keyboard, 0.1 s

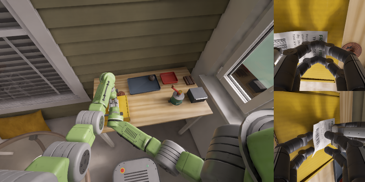R -166 790 382, -21 74 64, -3 -66 75, 20, tips 18 -18 146, 18 18 147, -18 18 146, -18 -18 147. L -179 810 465, 0 100 -4, -16 4 99, 0, tips 18 4 144, 18 -5 145, -18 -7 145, -18 3 145. Base. Camera 913, 0 82 57, 100 0 0

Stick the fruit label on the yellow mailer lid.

R> d1 f1 s1 k2 j1
